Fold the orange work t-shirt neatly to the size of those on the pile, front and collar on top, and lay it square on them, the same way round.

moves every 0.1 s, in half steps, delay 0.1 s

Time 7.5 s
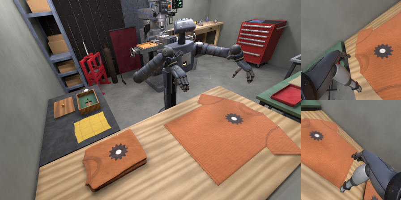C537 R541617442500600500558500418096t515488623i521606624m504606625r487607622l472604602e468618486 L662637479500600500442500582096t515512623i521394624m504394625r487393622l472396602e684619565

hold
R492500499500504500500
R479498495500512500500
R466498492500516500500
R461498492500518500500
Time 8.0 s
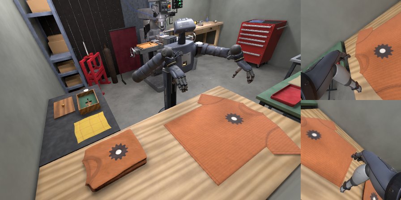C537 R537617441500600500552500414096t515488623i521606624m504606625r487607622l472604602e465615489 L662637479500600500442500582096t515512623i521394624m504394625r487393622l472396602e684619565

R457498490500522500500
R455496489500526500500
R450496489500526500500
R446498487500528500500
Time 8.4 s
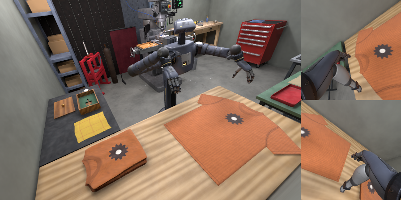C537 R528617439500600500538500407096t515488623i521606624m504606625r487607622l472604602e459608496 L662637479500600500442500582096t515512623i521394624m504394625r487393622l472396602e684619565

R441498485500530500500
R441498485500532500500
R437496484499532501500
R434498483499534501500
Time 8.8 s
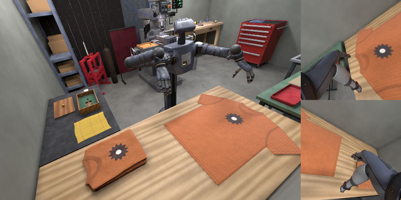C537 R515616435500600500515500401096t515488623i521606624m504606625r487607622l472604602e453596507 L662637479500600500442500582096t515512623i521394624m504394625r487393622l472396602e684619565

R434498486500534500500
R433496485500534500500
R434496483500534500500
R434498483500534500500
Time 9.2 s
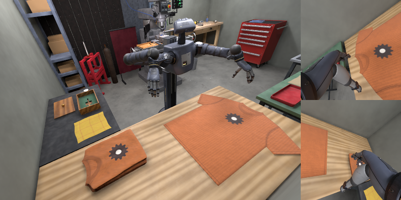C537 R500616432500600500489500401096t515488623i521606624m504606625r487607622l472604602e451591513 L662636479500600500442500582096t515512623i521394624m504394625r487393622l472396602e684619565

R436498485499534501500
R436496485499534501500
R440496484500532500500
R444498485501530501500
